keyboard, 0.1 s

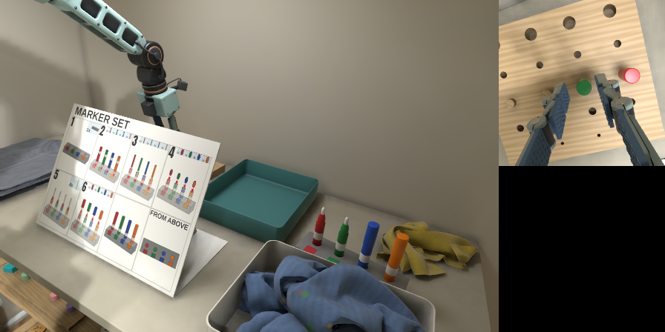R -213 387 909, 14 97 22, 84 0 -54, 37. Base. Camera 494, 3 44 90, 100 -6 0

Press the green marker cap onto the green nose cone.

-
